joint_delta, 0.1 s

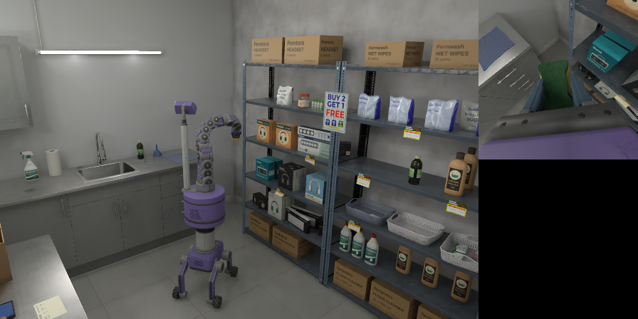R joints 46 0 -15 22 -106 -24 -71, 574 -90 1265, 67 26 -69, 36 -93 -1, 46. Torso joints 30. Base. Camera -2392 -1069 2003, 91 29 -30, 30 -95 0

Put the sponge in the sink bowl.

R500500500500500500499499 B517564574
